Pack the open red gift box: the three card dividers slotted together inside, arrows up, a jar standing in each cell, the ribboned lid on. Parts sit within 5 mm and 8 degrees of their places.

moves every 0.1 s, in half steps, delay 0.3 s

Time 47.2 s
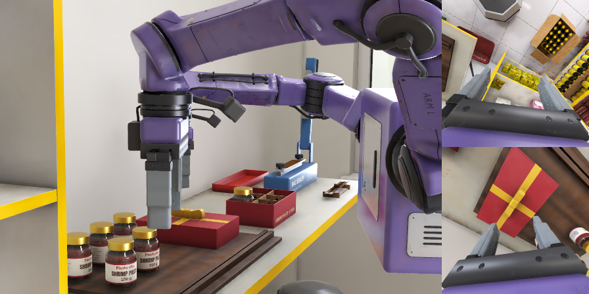C508 R469580650501600500539500408068e553527669 L481557484500600500493500400094e546490432

R417500398e411488433
R438510425e435498447
R462520453e460502466
R483518480
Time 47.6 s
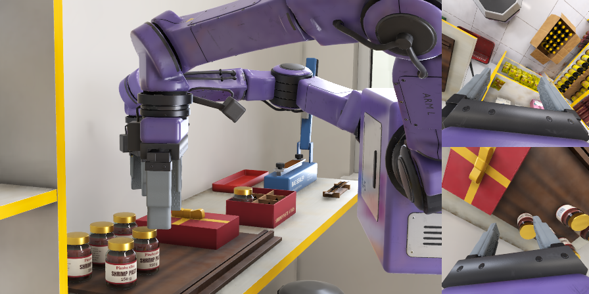C508 R453580630501600500539500408068e534523658 L481557484500600500493500400094e546490432

hold
hold
hold
hold
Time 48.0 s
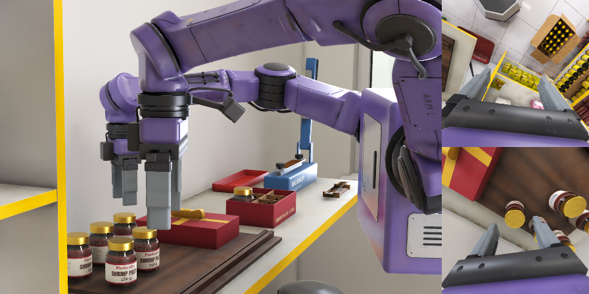C508 R450583625500600500539500408068e529523653 L481557484500600500493500400094e546490432

R500522502
R502544502
R502556502
R502550502
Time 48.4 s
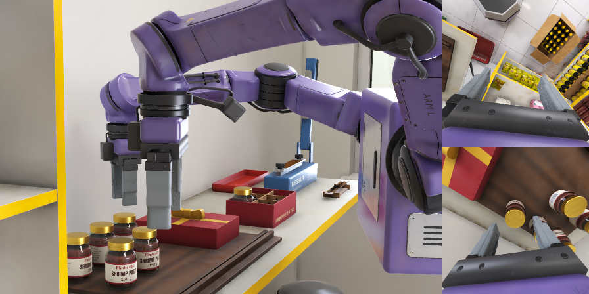C508 R450585625500600500539500408068e529524653 L481557484500600500493500400094e546490432

R500530500
R500514500
hold
hold
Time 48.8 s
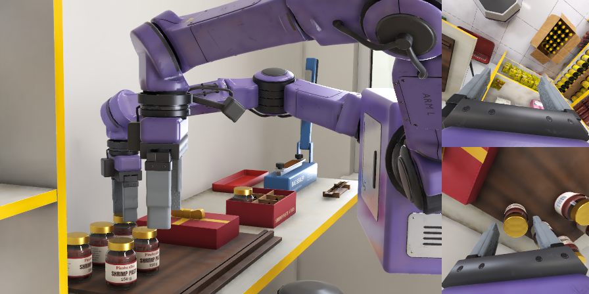C508 R450592626500600500539500408068e529527654 L481557484500600500493500400094e546490432

hold
R500498500500500500460
R500498500500500500460
R500498500500500500460
R500500500500500500490
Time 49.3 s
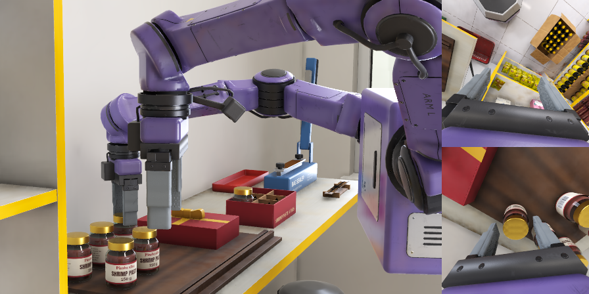C508 R450593626500600500539500408068e529527654 L481557484500600500493500400094e546490432

R500486500500500500490
R500462500500500502490e502490502
R502424500e506476501
R505388503502500502500e510462498
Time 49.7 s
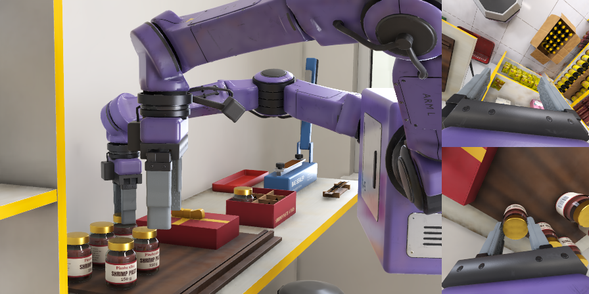C508 R450593626500600500539500408046e529527654 L481557484500600500493500400094e546490432

R523382521e526458510
R554404548504500501500e554470536
R583442576
R600472594
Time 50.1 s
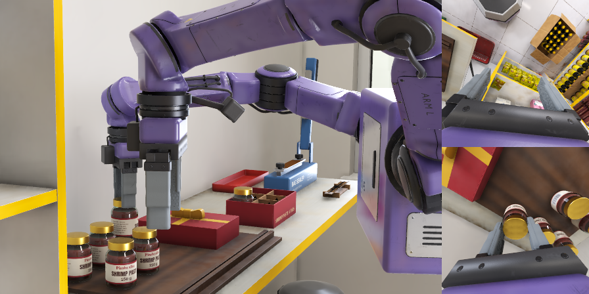C508 R450578626499600501539501408046e531521654 L481557484500600500493500400094e546490432

R607490601502500500500
R609498598
R608500596504500499500
R608500596
